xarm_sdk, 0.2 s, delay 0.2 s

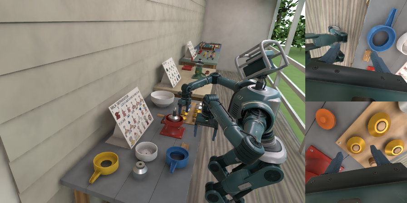R 480 -193 791, 0 0 -100, -49 -87 0, 77. L 273 302 922, 1 -1 -100, 100 2 1, 85. Base. Camera 245 1236 1497, 30 -86 -40, -94 -35 4
right.set_servo_cartesian([480.1, -193.1, 791.4, 179.9, -0.3, -29.3])
right.set_gripper_position(592)
left.set_servo_cartesian([273.4, 301.7, 921.6, 179.7, 0.4, 91.4])
left.set_gripper_position(654)
base.move(0.0, 0.0, 0.0)

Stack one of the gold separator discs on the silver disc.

right.set_servo_cartesian([482.3, -194.6, 759.2, 179.9, -0.3, -29.3])
left.set_servo_cartesian([273.6, 301.6, 921.3, 179.7, 0.4, 91.4])
base.move(-0.1, -0.1, 0.0)
